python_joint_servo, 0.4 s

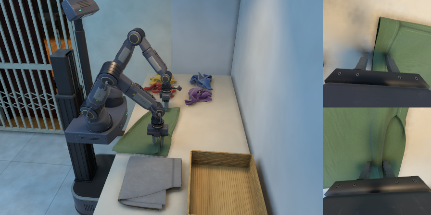R joints 12 30 6 110 -35 43 -70, 430 -260 17, 0 0 -100, 100 0 0, 33. L joints -31 41 -28 108 4 37 5, 438 126 16, 1 -8 -100, 0 -100 8, 46. Torso joints 434. Base. Camera 595 -1430 973, -10 85 -52, 99 11 -1
right.servo_j([0.204, 0.529, 0.112, 1.915, -0.609, 0.755, -1.218])
right.gripper.move(0.033)
left.servo_j([-0.544, 0.709, -0.488, 1.889, 0.076, 0.642, 0.093])
left.gripper.move(0.046)
torso.move(0.434)
base.move(0.000, 0.000, 0.000)

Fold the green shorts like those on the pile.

right.servo_j([0.206, 0.541, 0.115, 1.895, -0.604, 0.765, -1.225])
right.gripper.move(0.019)
left.servo_j([-0.548, 0.716, -0.491, 1.889, 0.073, 0.639, 0.097])
